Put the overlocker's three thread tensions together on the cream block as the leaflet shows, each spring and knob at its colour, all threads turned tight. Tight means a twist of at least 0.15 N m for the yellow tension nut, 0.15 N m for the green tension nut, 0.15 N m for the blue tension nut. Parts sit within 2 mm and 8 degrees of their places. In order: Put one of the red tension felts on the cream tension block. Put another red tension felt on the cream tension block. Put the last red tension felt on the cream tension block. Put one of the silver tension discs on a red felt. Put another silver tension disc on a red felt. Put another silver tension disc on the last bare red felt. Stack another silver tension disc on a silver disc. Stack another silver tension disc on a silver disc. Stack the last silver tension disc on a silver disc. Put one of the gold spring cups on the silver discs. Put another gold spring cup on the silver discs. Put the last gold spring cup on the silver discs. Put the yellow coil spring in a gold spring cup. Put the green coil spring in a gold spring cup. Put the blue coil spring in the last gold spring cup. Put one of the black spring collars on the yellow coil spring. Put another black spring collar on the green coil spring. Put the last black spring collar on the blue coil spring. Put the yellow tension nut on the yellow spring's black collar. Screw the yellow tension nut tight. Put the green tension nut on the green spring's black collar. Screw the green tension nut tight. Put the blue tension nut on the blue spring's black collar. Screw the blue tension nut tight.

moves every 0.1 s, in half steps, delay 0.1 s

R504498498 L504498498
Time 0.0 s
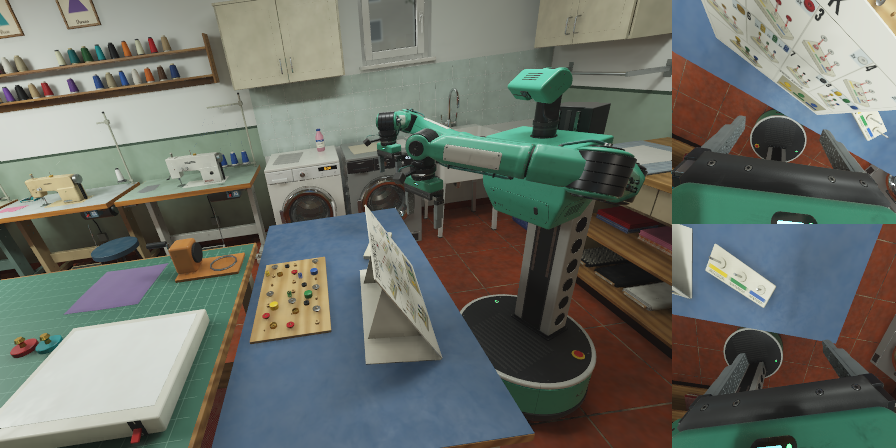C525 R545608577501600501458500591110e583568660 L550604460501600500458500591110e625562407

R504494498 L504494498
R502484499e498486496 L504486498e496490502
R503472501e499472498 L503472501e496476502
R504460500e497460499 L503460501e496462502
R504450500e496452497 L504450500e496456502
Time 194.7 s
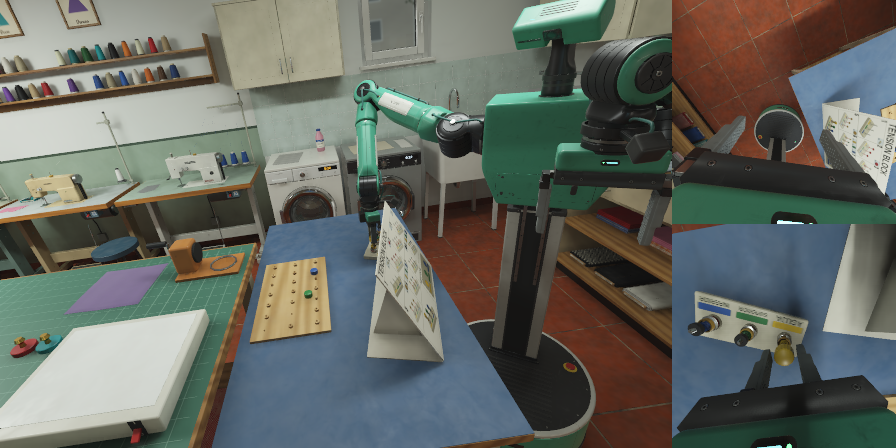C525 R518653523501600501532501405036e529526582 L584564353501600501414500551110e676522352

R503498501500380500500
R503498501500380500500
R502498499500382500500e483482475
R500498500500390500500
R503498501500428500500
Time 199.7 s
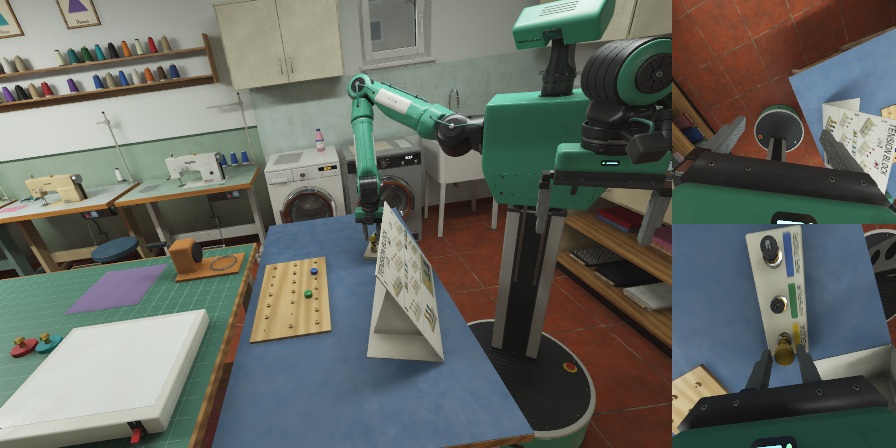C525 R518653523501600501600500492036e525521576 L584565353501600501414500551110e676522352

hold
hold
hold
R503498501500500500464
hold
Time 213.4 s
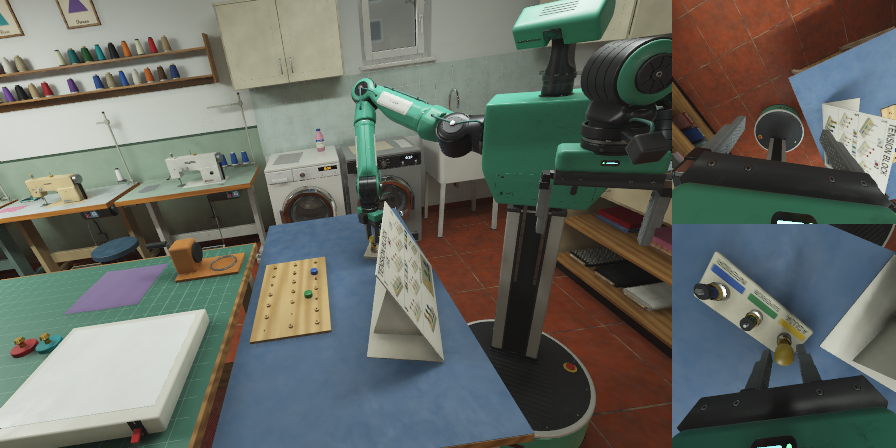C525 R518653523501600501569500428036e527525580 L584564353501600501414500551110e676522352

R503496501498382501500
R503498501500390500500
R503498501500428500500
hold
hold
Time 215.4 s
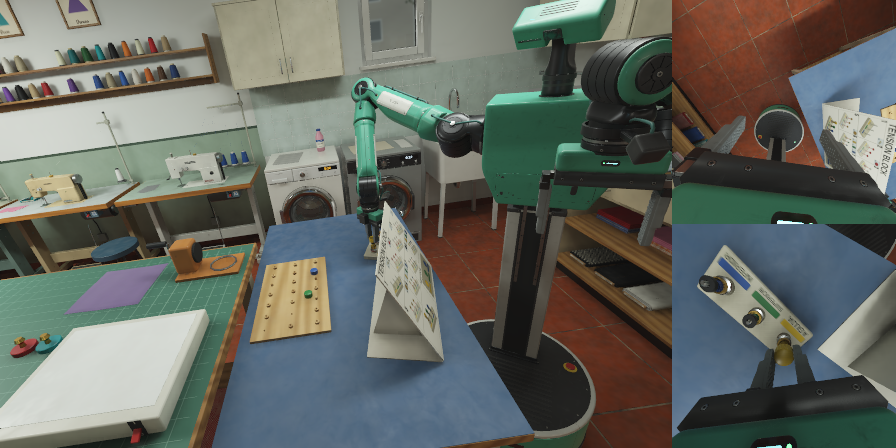C525 R518653523501600500541500409026e530527583 L584565353501600501414500551110e676522352

R501498502501618502500
R501498502501618502500e516528523
R503498501500622500500
R503500501500622500500
R503500501500620500500e517530520
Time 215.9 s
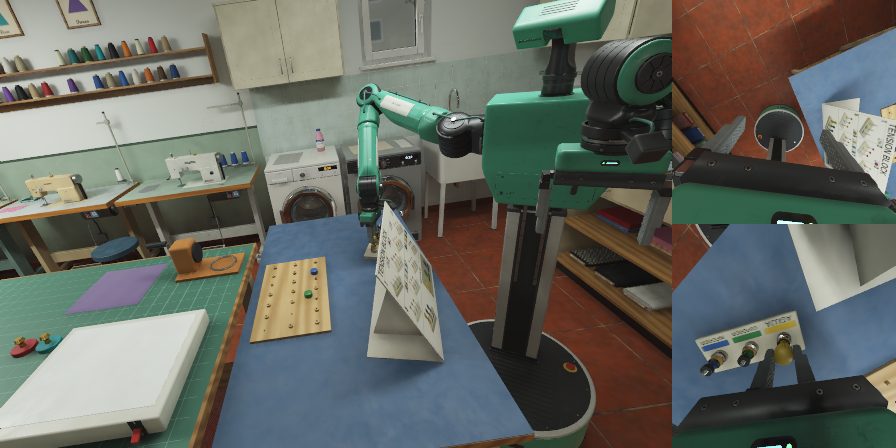C525 R517653523501600501432501427027e534533588 L584564353501600501414500551110e676522352

R503498501500620500500
R503498501500614500500
R503498501500574500500
hold
R502498499500506500500
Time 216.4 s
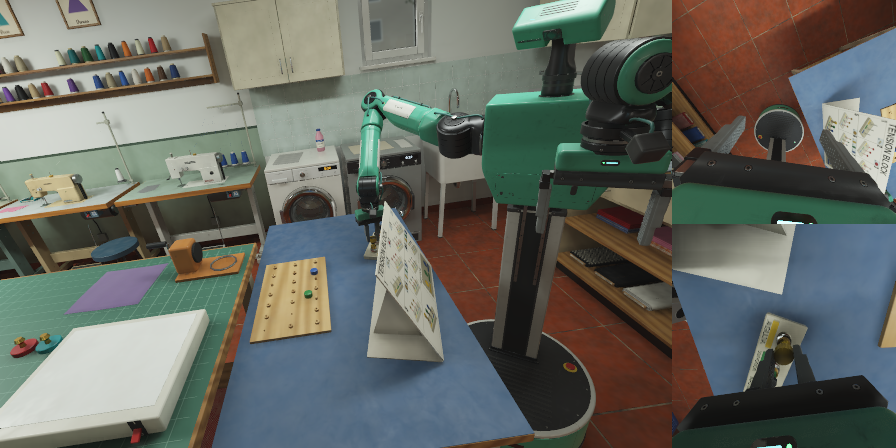C525 R517653524501600500402501482026e538538592 L584564353501600501414500551110e676522352

hold
hold
R503498501500500500510
hold
hold
hold
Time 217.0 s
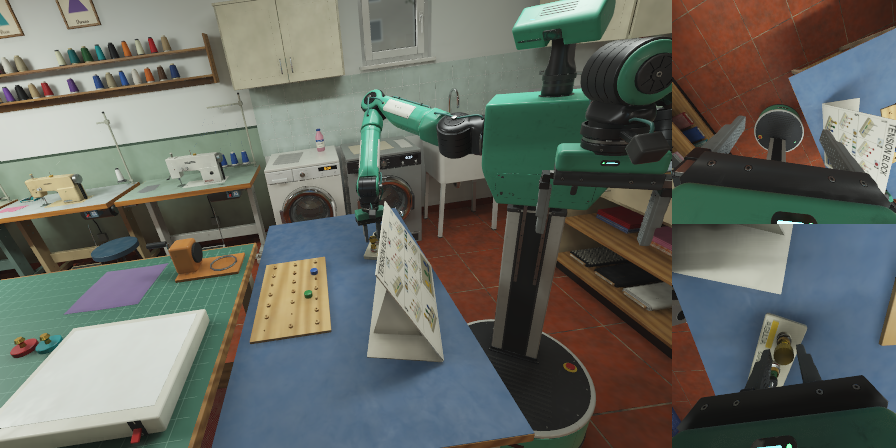C525 R517653524501600501402501482036e538538592 L584565353501600501414500551110e676522352

R503498501500492500500
R503498501500452500500e493496495
R502498499498408501500
R502498499498384501500
R503498501500380500500
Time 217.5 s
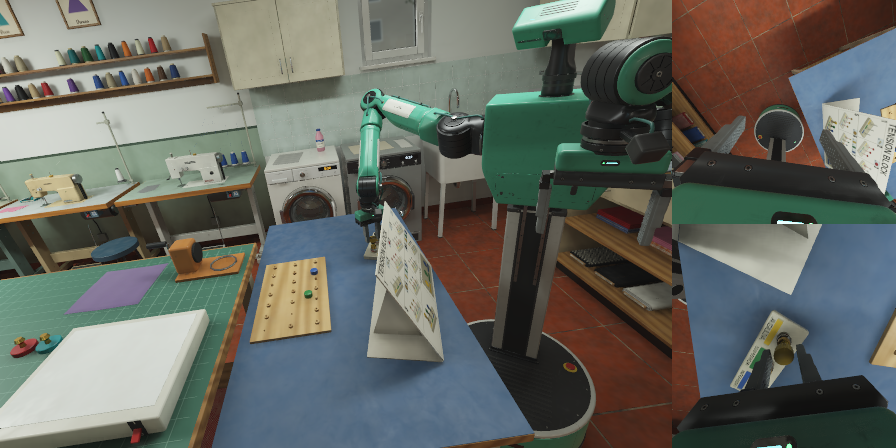C525 R517653523501600500418501442036e535535590 L584564353501600501414500551110e676522352

R503498501500380500500
R503498501500380500500e481480481
R503498501500380500500
R503498501498386501500
R503498501498428501500
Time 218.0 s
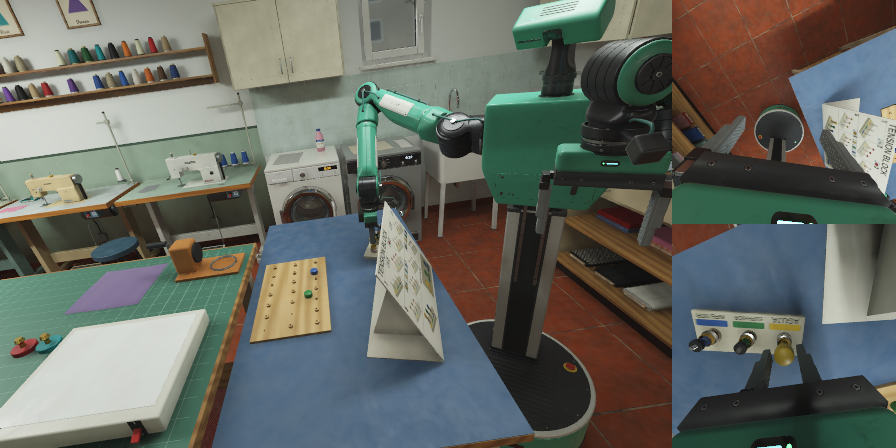C525 R517653523501600501513501401036e530528584 L584564353501600501414500551110e676522352

R503498501501472502500
hold
hold
R503498501500502500464
hold
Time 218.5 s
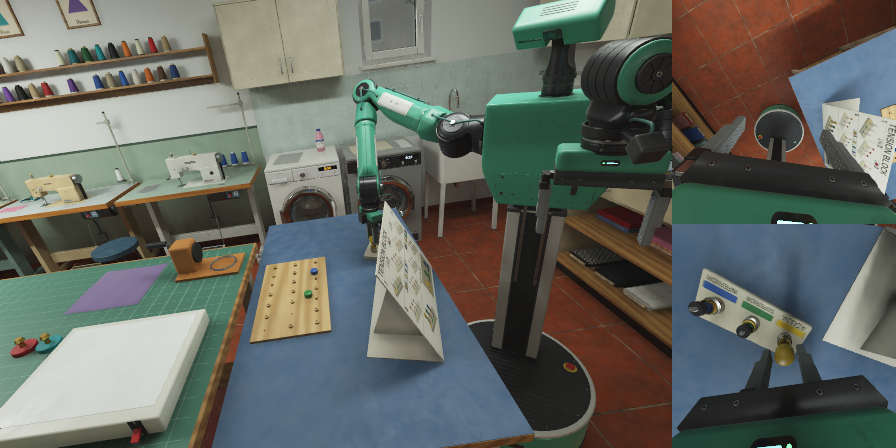C525 R518653523501600501535501406035e530528583 L584564353501600501414500551110e676522352

R503498501500500500500
hold
R503498501500508500500
R503498501500548500500
R503498501500594500500
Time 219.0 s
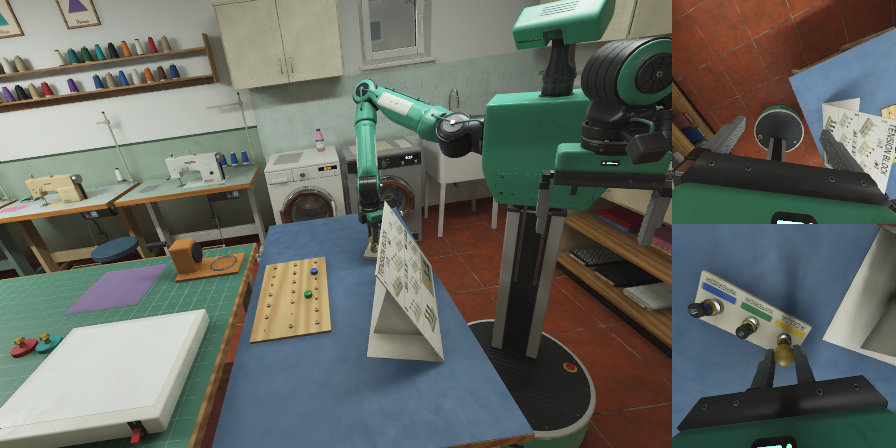C525 R518653523501600501522500403027e530528584 L584564353501600501414500551110e676522352

R503498501500618500500e520530526
R501498502500622500500
R503498501498624501500
R503498501501624502500
R503498501502622499500
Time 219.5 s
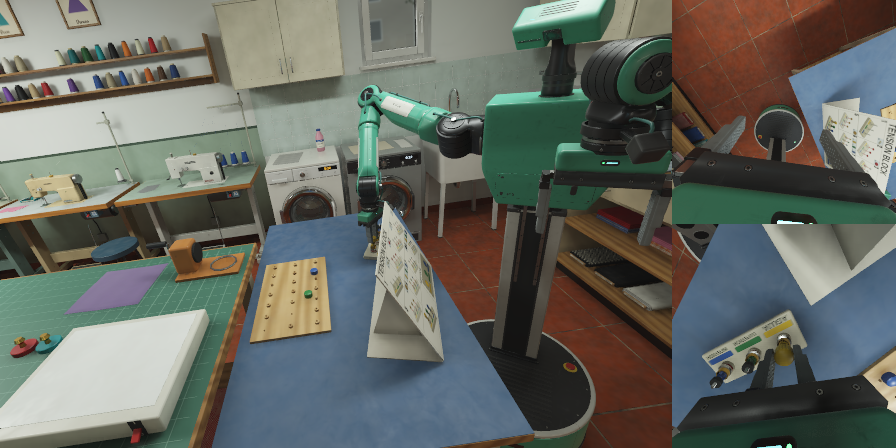C525 R517653523501600500425501434026e535535589 L584564353501600501414500551110e676522352

R504498503500614500500e519530519
R504498503500574500500
R505498502500530500500
hold
hold
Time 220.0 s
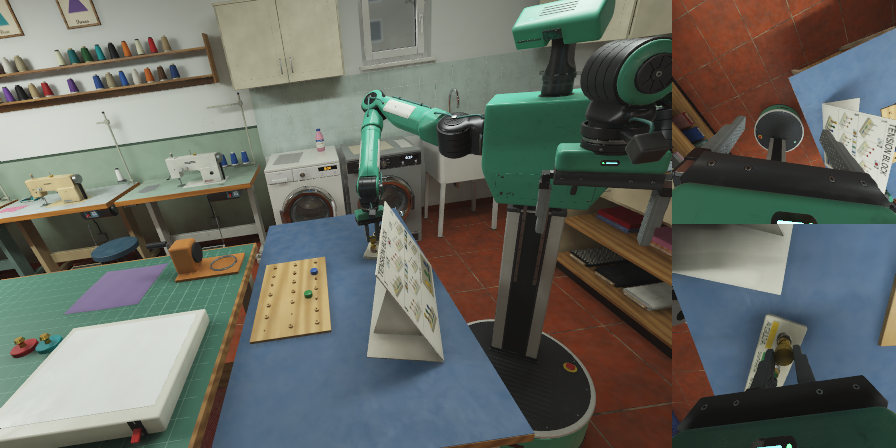C525 R517653523501600500402501482026e538538592 L584564353501600501414500551110e676522352

R504498500500500500510
hold
hold
hold
R501496502
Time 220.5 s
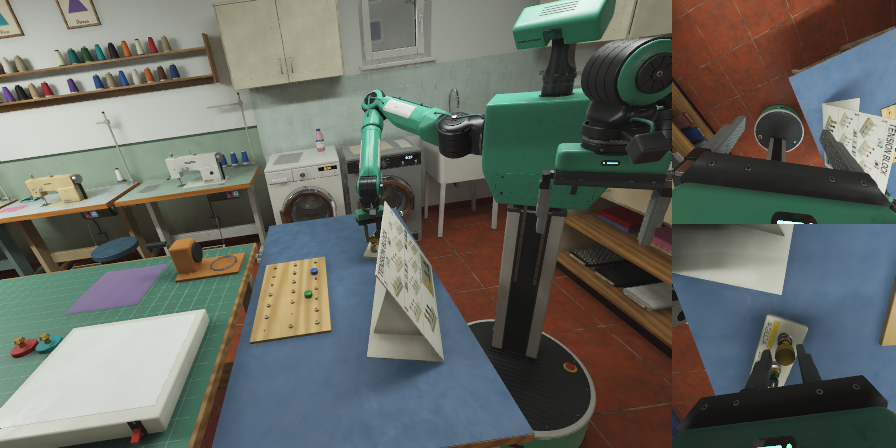C525 R518653523501600500402501482036e538539592 L584564353501600501414500551110e676522352

R503480501
R502464499500496500500
R492460493500468500500
R478468480500436500500e486494491
R462482466500408500500
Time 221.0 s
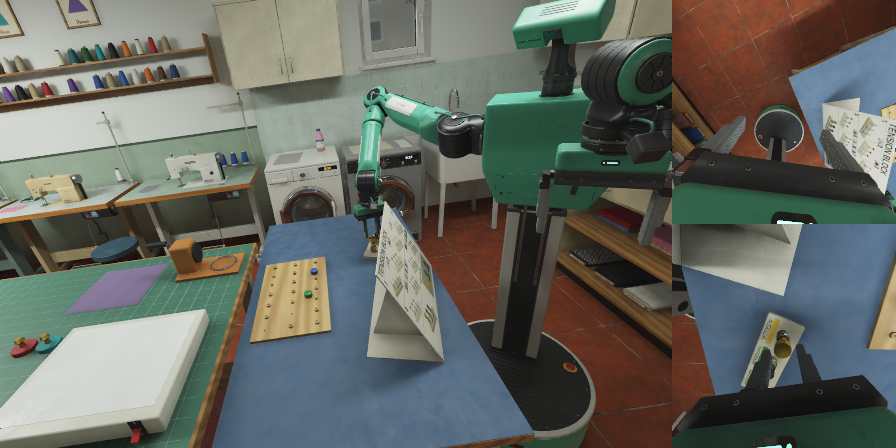C525 R515646521501600500408501461036e539536592 L584564353500600501414500551110e676522352

R449496454500392500500
R446504451500386500500
R448506451500384500500e440526461
R448508451498382501500e445532463
R448510451498384501500e443530459
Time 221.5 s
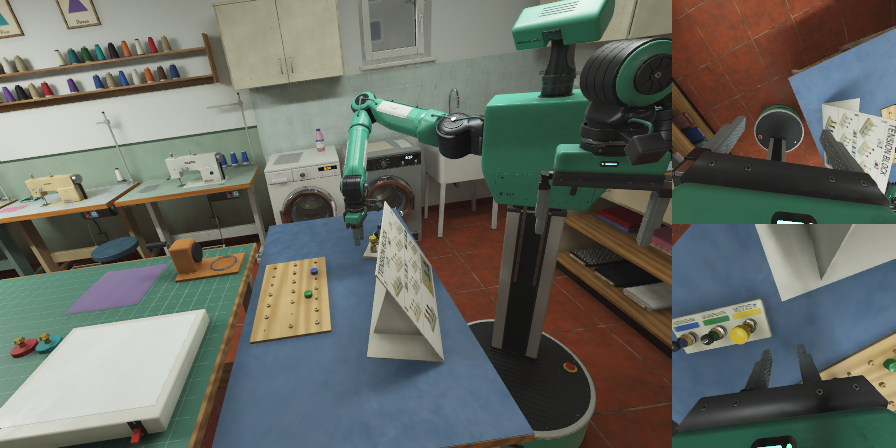C525 R501648509501600500486501401036e524540583 L583565353501600501414500551110e676523352

R446510451499384503500e447532458
R445510450499382503500e450536456
R445512450500382500500
R446510451500384500500
R446510451498384501500
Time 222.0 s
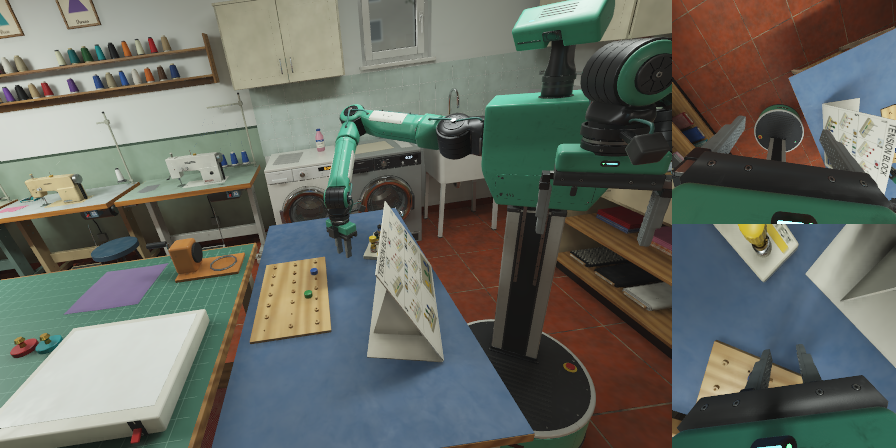C525 R486651495501600501579499439036e512548572 L584565353501600501414500551110e676523352

R446512451498382501500
R446512451498382501500
R448510451499384503500
R448510451501382502500
R446510451500382500500
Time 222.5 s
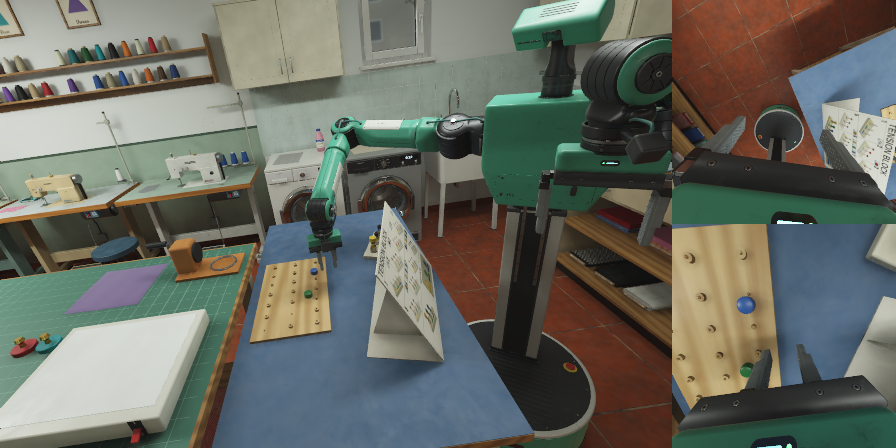C525 R472655482501600501592499539036e503557560 L584564353501600501414500551110e676523352

R446512451500384500500
R448514452498386501500e469532444
R452514455498392501500e473526442
R458514461499404503500e477522447
R473520473501424502500e486526460
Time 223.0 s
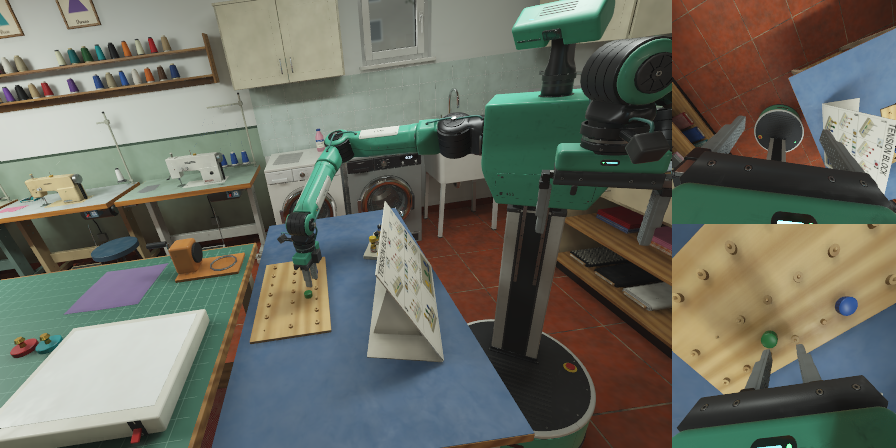C525 R458659470501600500519499598036e496565546 L584565353501600501414500551110e676522352

R485520483500444500500e490518471
R495512496500470500500e494510483
hold
hold
hold
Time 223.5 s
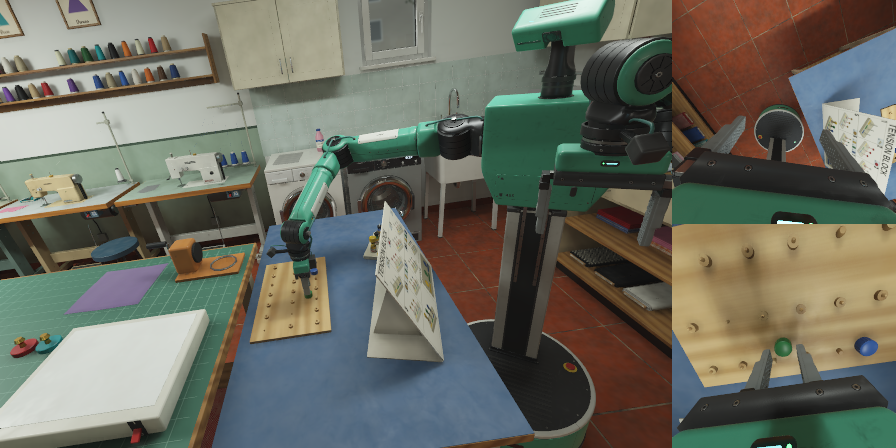C525 R456662468501600501492499600036e495567543 L584564353501600501414500551110e676523352

R500512500
R500524500
R502528499
R503520501
R503510501
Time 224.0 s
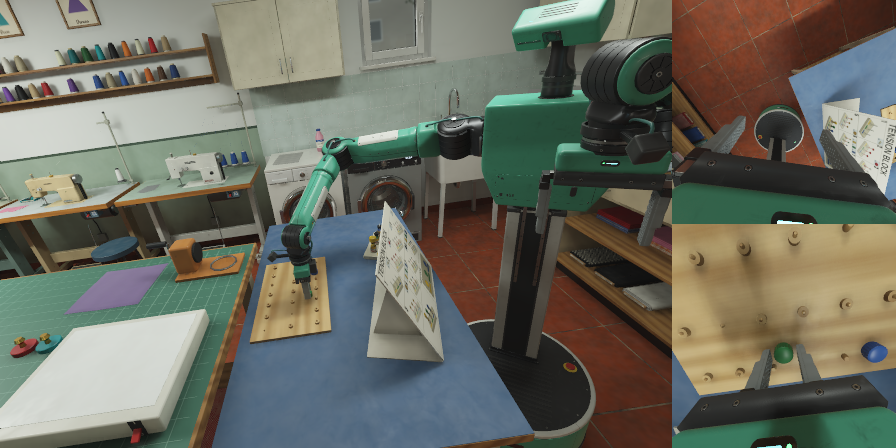C525 R456668467501600501492499600036e494569541 L584565353501600501414500551110e676523352

hold
hold
hold
R503496501501500502464
hold
R503498501
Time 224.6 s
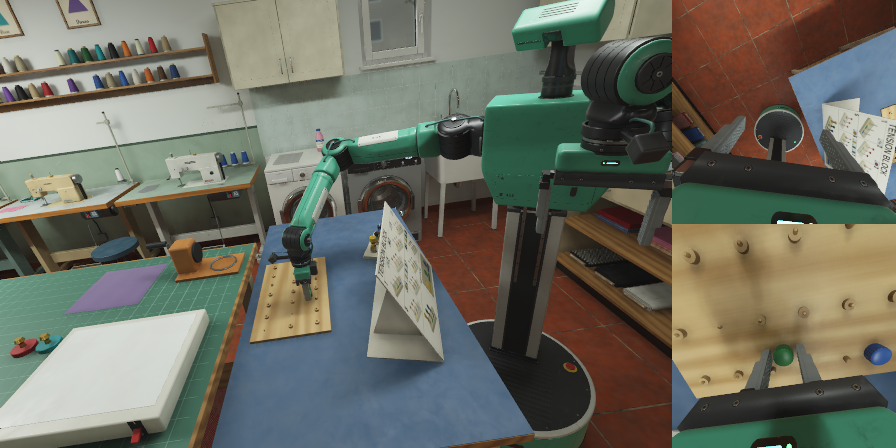C525 R456668468500600501492499600027e494569541 L584564353501600501414500551110e676523352

hold
hold
hold
R503472501
R507448505
R524438524498494501500
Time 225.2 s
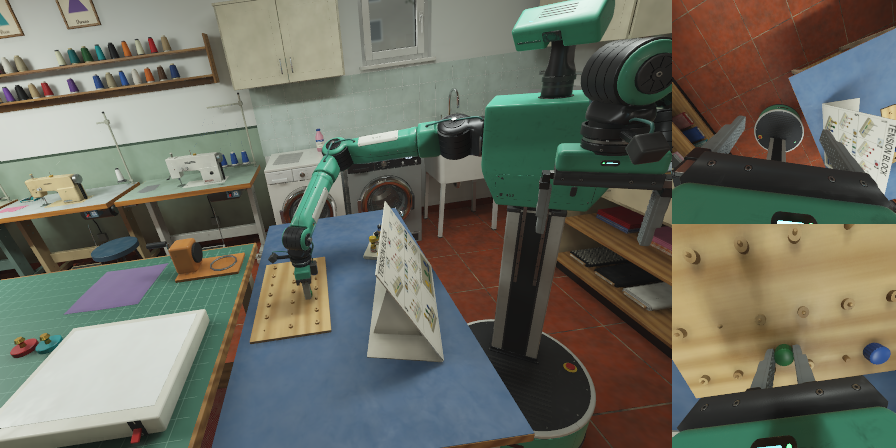C525 R456665468500600501493499600026e495567543 L583565353501600501414500551110e676523352

R547448548500486500500
R571456573500482500500
R590466591499478498500
R599472600499476498500
R600476599501476497500
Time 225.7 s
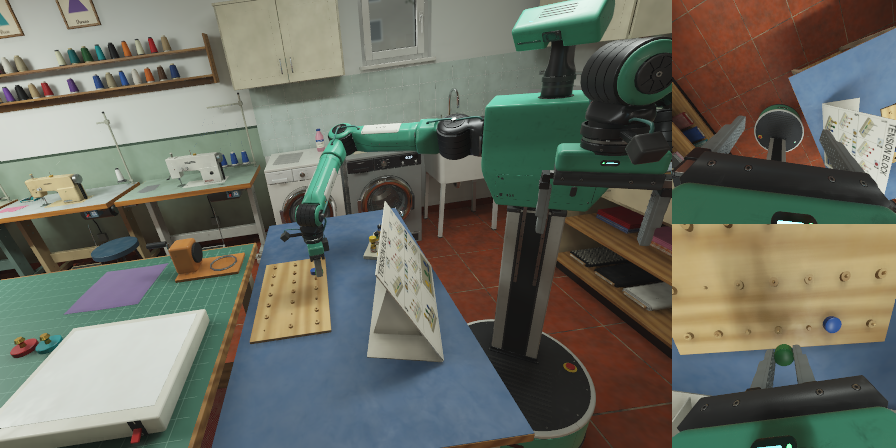C525 R471654484500600500478500598026e506555565 L584564353501600501414500551110e676523352

R601476601502478499500
R600476604502478499500
R600476604499476498500
R600478602499476498500
R602482603501478497500e590430553
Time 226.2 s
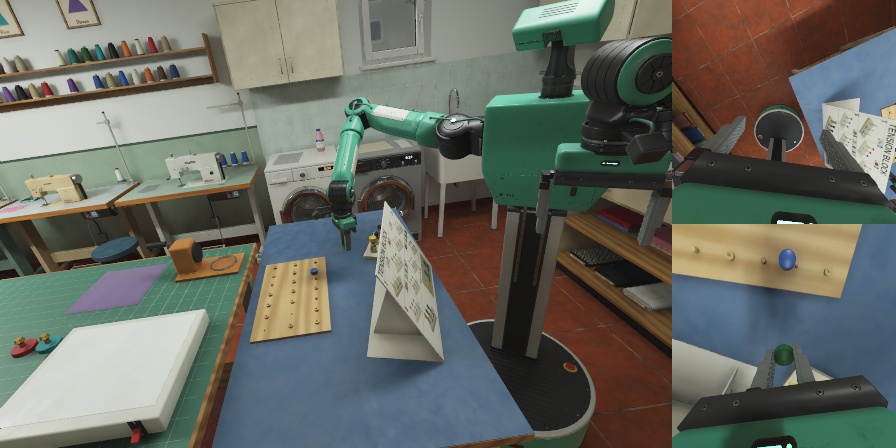C525 R496647511500600500458500591026e527536584 L584564353501600501414500551110e676523352

R601488601502478499500e593434545
R593494594500478500500e585438530
R583500583500480500500e575446520
R561508561500486500500e548468509
R541518540501490497500e518488504
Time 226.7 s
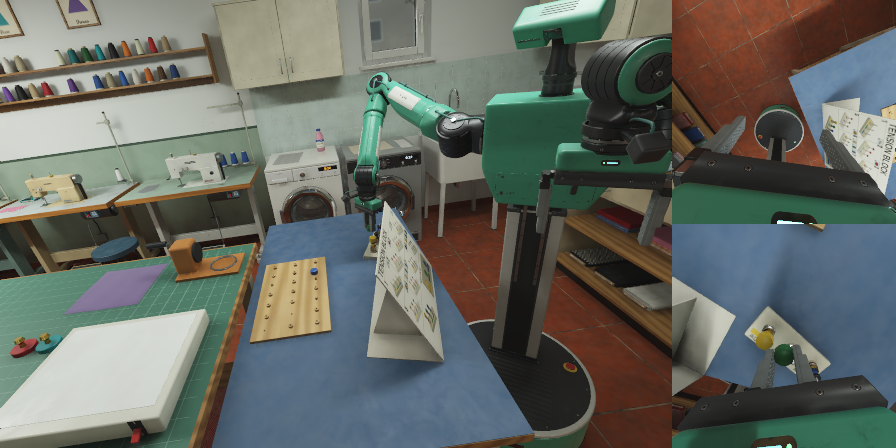C525 R520646535500600500442500581026e548521592 L584564353501600501414500551110e676522352

R520514521501494497500
hold
hold
hold
R503506501
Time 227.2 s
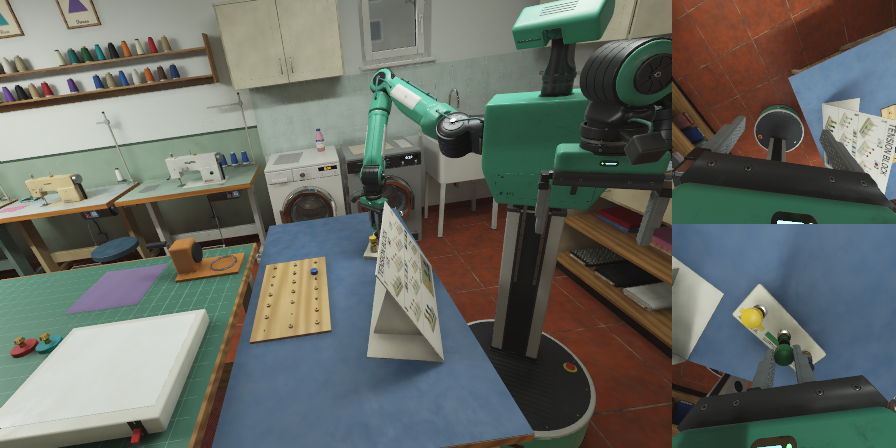C525 R523648539501600500439500579026e549521592 L583565353501600501414500551110e676522352

R500516500
R498516501
R498512501
R501510502
R503508501501500502500
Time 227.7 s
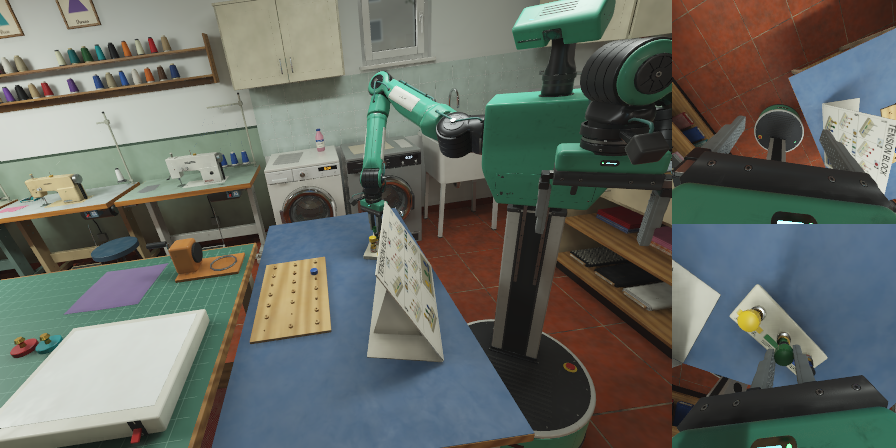C525 R522652539501600500439501579026e546523592 L583565353501600501414500551110e676522352

R503504501
hold
hold
R503504501500548500500e512522514
R503504501500598500500e531540529
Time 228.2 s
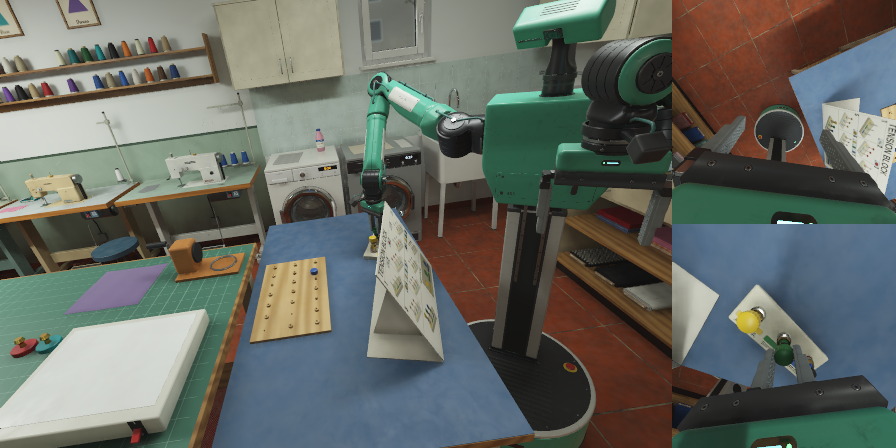C525 R522652539501600501441500581026e546525593 L584564353501600501414500551110e676522352

R504504503500622500500
R504504503500624500500e540550534
R504504500500624500500
R504504500500622500500e540556529
R504504500500624500500e529542521
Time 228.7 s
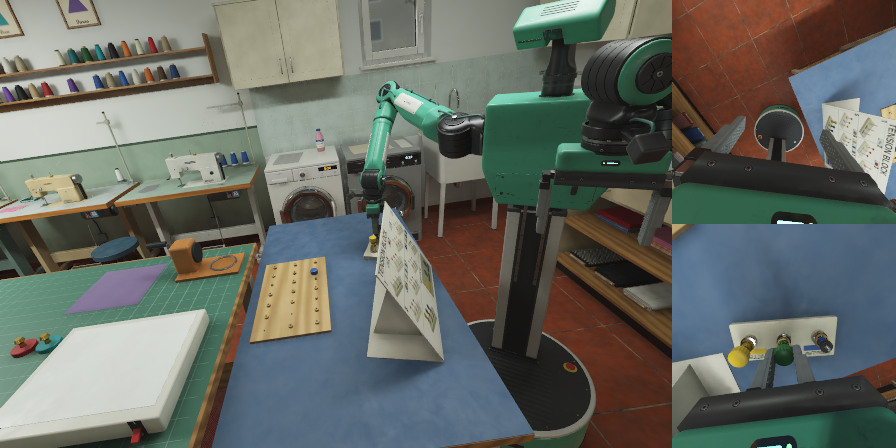C525 R522652539501600501543499590026e557537601 L584564353501600501414500551110e676522352

R504504500500622500500e512524510
R504504500500622500500e496502500
R504504500500624500500e495504498
R504504500500624500500e498506501
R504504500500624500500e496502500
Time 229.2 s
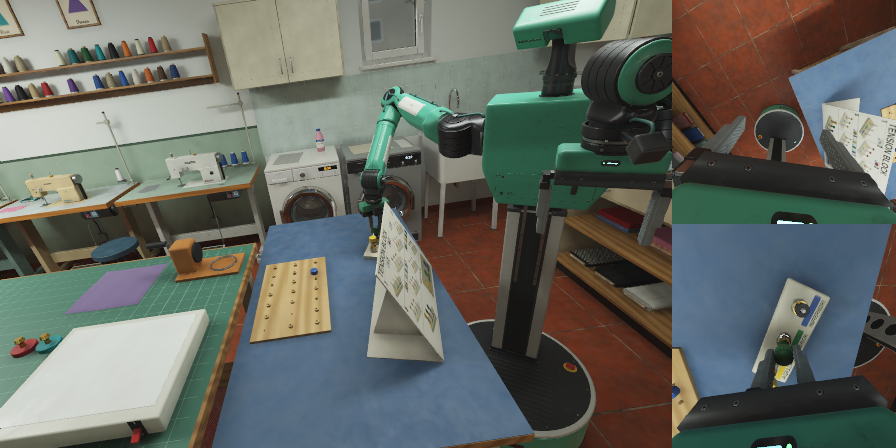C525 R522652539501600501600499503026e559539602 L584565353501600501414500551110e676522352

R504504500500624500500e493498499
R503504501500624500500e496502500
R503504501500622500500e495504498
R503504501501622502500e496506500
R503504501500622500500e495506498
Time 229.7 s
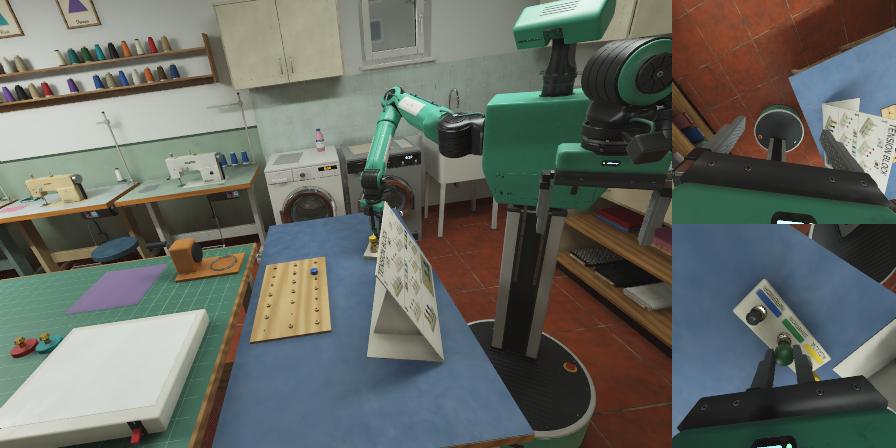C525 R523652539501600500547500412026e559539602 L584565353501600501414500551110e676522352

R503504501500622500500e495506498
R503504501500624500500e498506501
R503504501500624500500e496502500
R503504501500622500500e496504500
R503504501500622500500e499506503
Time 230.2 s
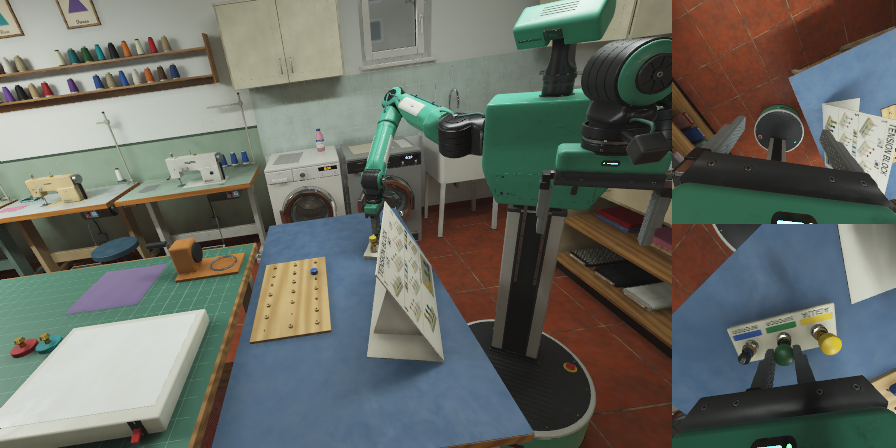C525 R522652539500600500443501418026e560539602 L584564353501600501414500551110e676522352

R503504501500624500500e492502497
R503504501500624500500
R503504501500624500500
R504504503500614500500
R504504503500574500500
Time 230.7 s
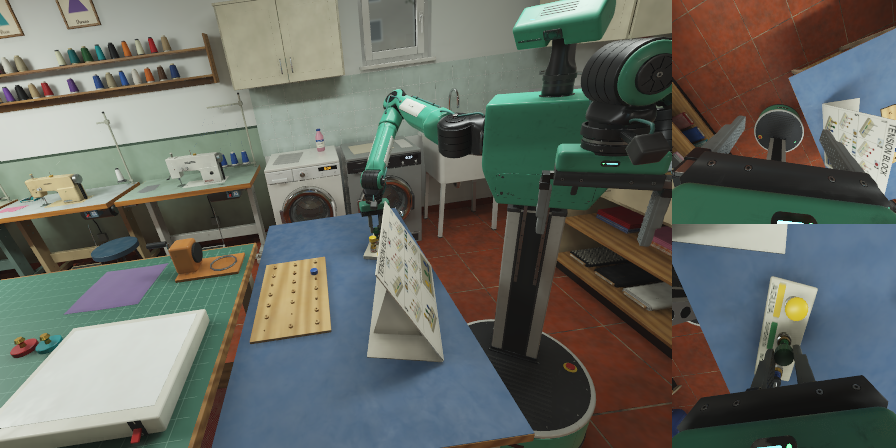C525 R522652539500600501401500513026e564545604 L584565353501600501414500551110e676522352

R505504502500530500500
hold
R504504500500502500500
hold
hold
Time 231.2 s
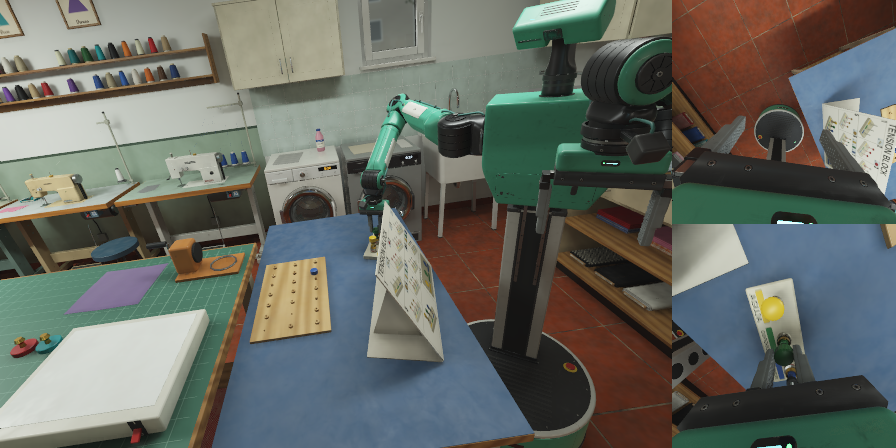C525 R522652539500600501406500535026e565546604 L584564353501600501414500551110e676522352

R505504502500500500510
hold
hold
R502498499
R502496499500492500500
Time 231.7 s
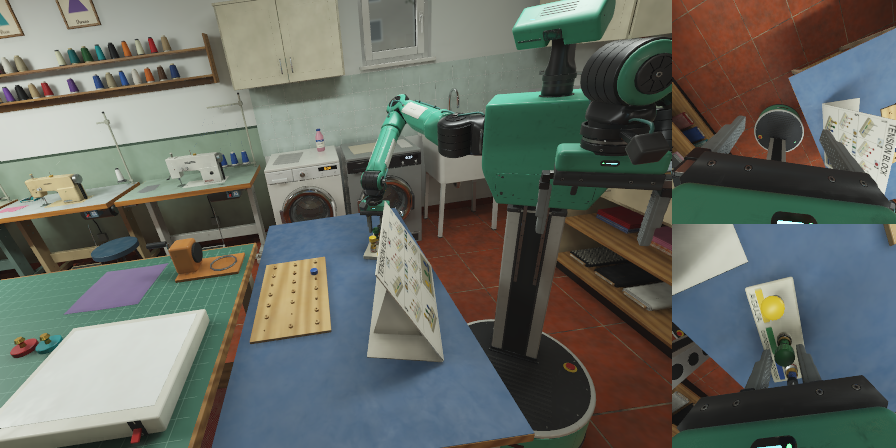C525 R523653539500600501406500535036e565547604 L584564353501600501414500551110e676522352

R503496501500452500500
R503498501500410500500e469462487
R501498502500386500500
R501498502500382500500e459454478
R503498501500380500500
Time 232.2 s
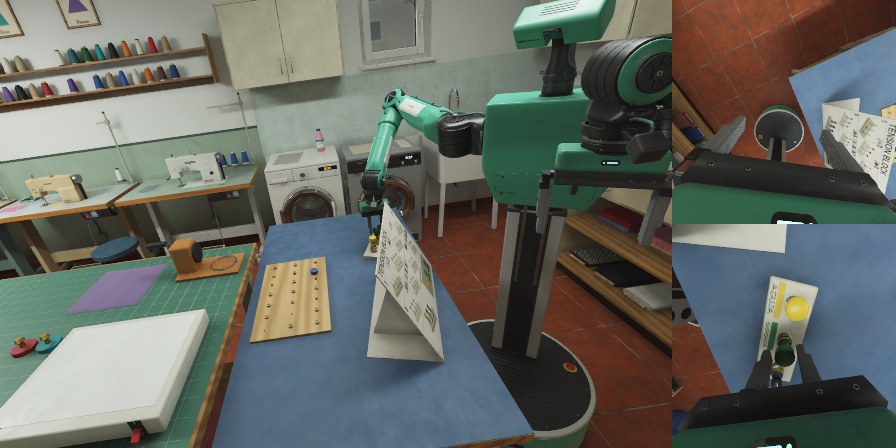C525 R522653539501600501404501471036e557537601 L584564353501600501414500551110e676522352

R502498499500380500500
R503498501500382500500e459458472
R503498501498382501500
R503496501498382501500
R503496501501382502500
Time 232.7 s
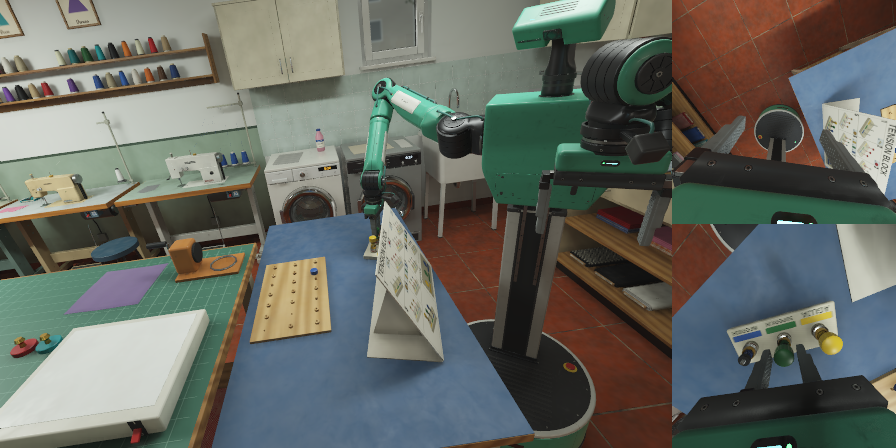C525 R523653539501600500480500402036e547525593 L584564353501600501414500551110e676522352

R501498502501382502500e463468467
R500498500500380500500
R501498502500380500500
R503498501500382500500
R503498501500382500500
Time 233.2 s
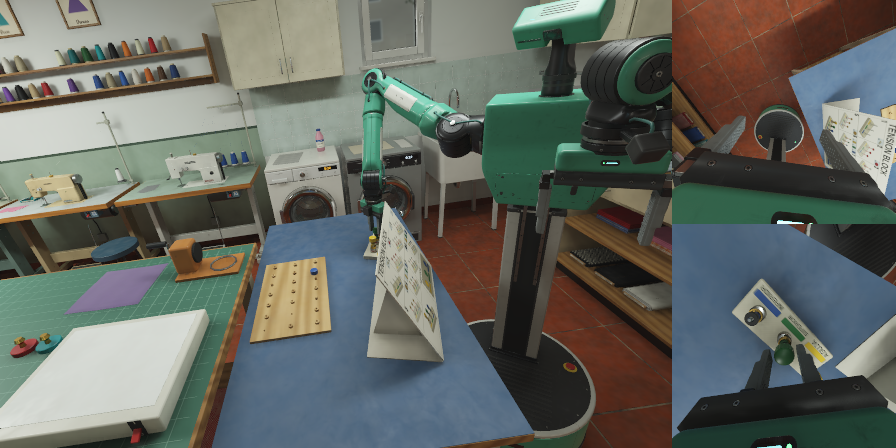C525 R523653539501600501577500436036e536516583 L584564353501600501414500551110e676522352

R502498499500382500500
R502498499500382500500
R503498501500382500500
R503498501500382500500
R503498501500382500500
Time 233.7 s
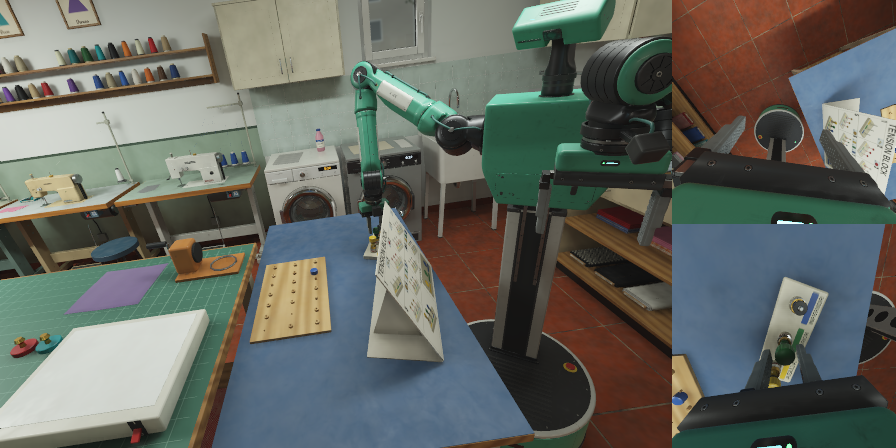C525 R522653539501600501593499537036e526509569 L584564353501600501414500551110e676522352

R503498501500380500500
R502498499500382500500
R502498499500384500500
R503498501501384502500e479494468
R503498501501382502500e490498485
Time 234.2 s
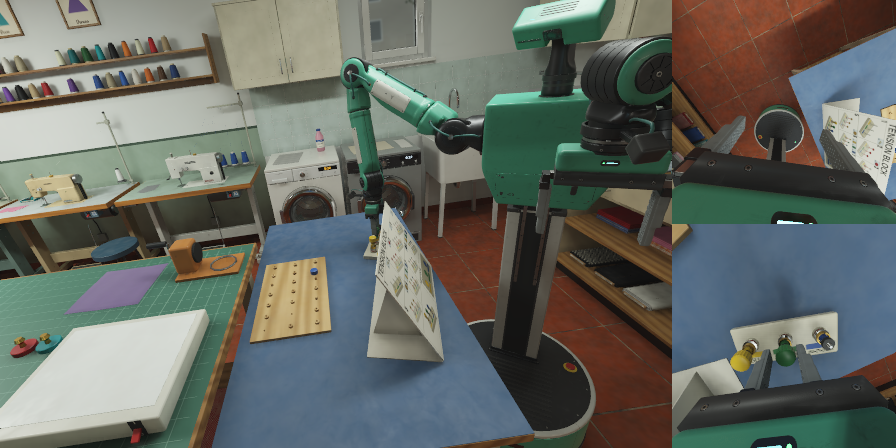C525 R522653539501600500511500599036e518506557 L584564353501600501414500551110e676522352

R503498501500390500500e495500491
R503498501500430500500
R501498502500472500500
hold
hold
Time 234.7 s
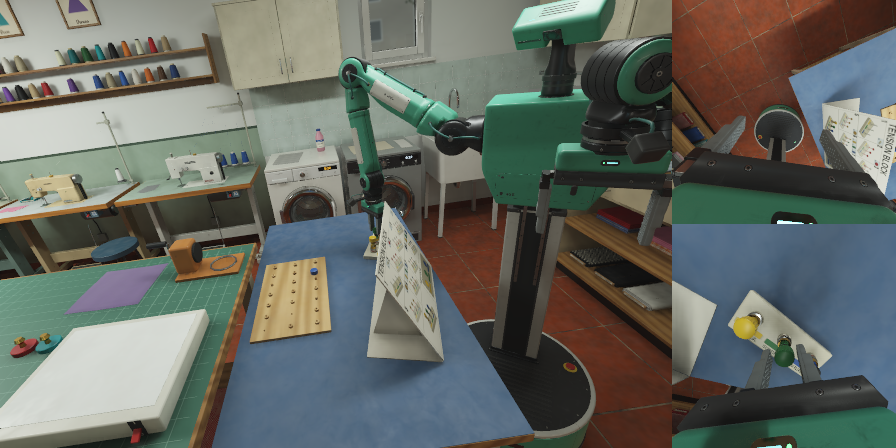C525 R522653539501600500449500586036e518506556 L584564353501600501414500551110e676522352

R503498501500502500464
hold
hold
hold
R504498503501508502500
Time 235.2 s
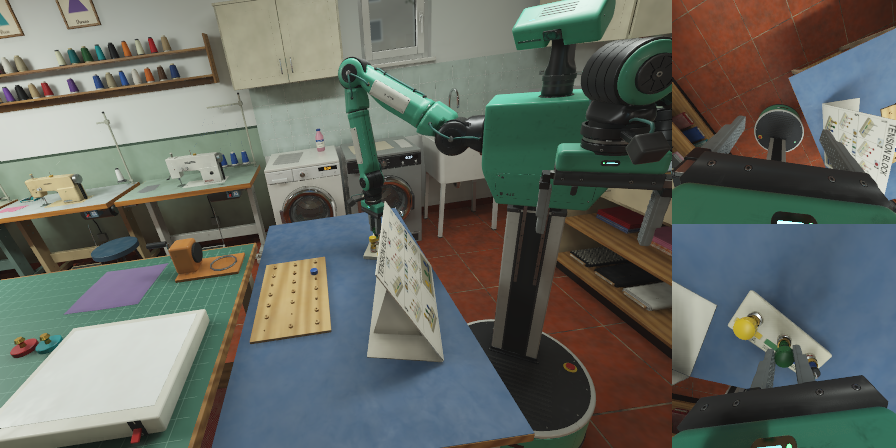C525 R522653539501600500450500586026e518506555 L584564353501600501414500551110e676522352

R504498503501548502500
R504498503500592500500
R505498502500614500500
R505498502500618500500
R504498500500620500500
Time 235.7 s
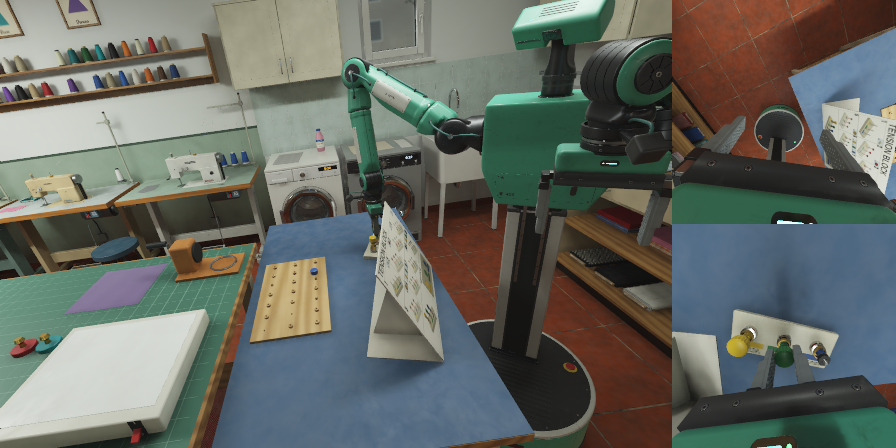C525 R522653539501600501512499599026e524508565 L584564353501600501414500551110e676522352

R506498499498620501500
R505498497498618501500
R505498497498620501500
R504498495498620501500
R504498495498620501500
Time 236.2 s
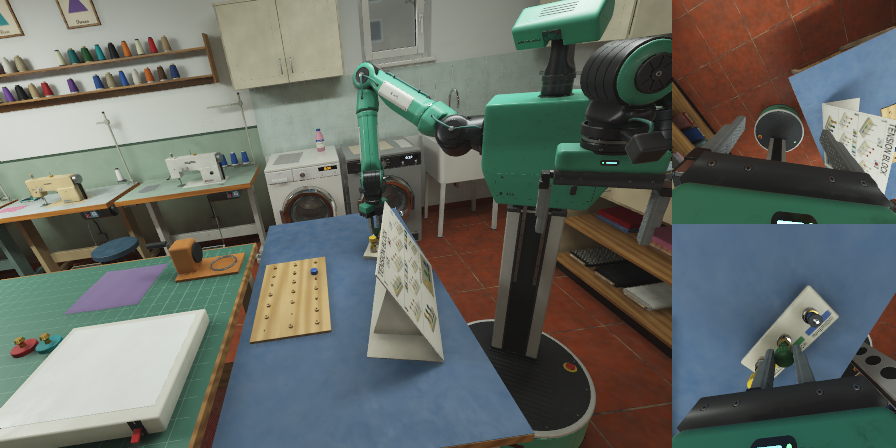C525 R522653540501600501594499535026e535514580 L584564353501600501414500551110e676523352

R503498496498620501500
R502498495498618501500
R500498496499618503500
R500498496499620503500e543544543
R498498496499620503500
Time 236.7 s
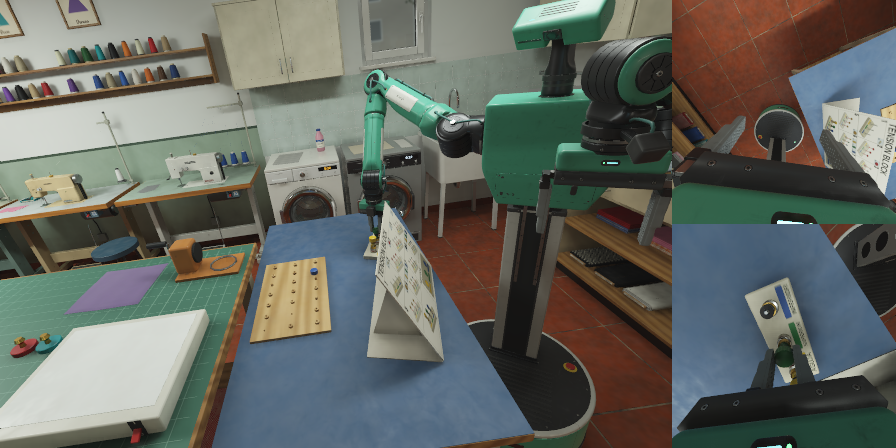C525 R523653539501600501575500434026e545524591 L584564353501600501414500551110e676523352

R498498496499618503500
R497498499499618503500
R497498499499620503500e543548532
R497498499499620503500
R498498501502620504500e541552528
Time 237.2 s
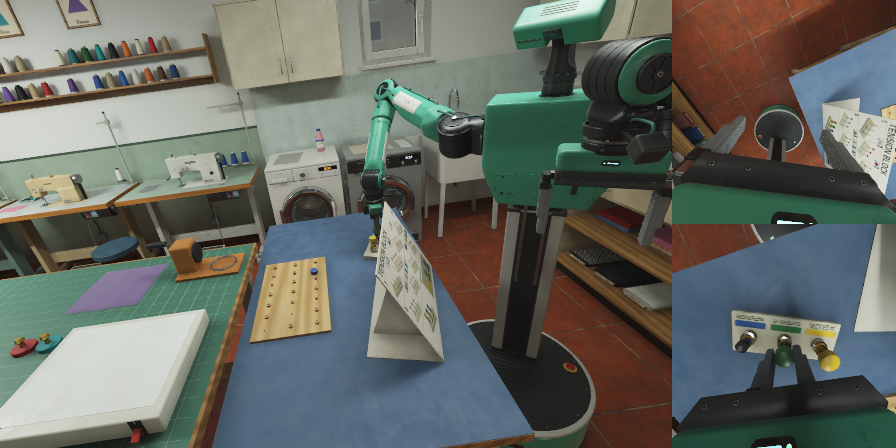C525 R523652539502600500476501403026e556535599 L584565353501600501414500551110e676523352

R499498503501620502500e529540517
R499498503501612502500e513520507
R500498504501570502500
R500498504501528502500
hold
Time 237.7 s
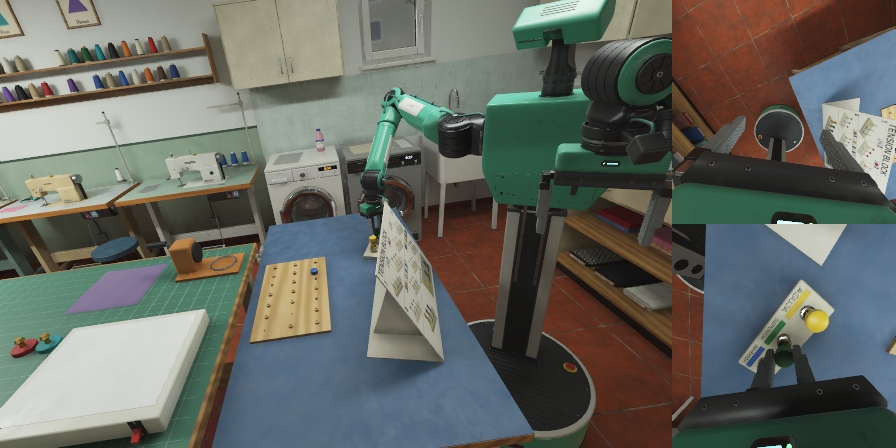C525 R523652538501600500411501454026e560540602 L584565353501600501414500551110e676522352

hold
R500498504501498502510
hold
hold
hold
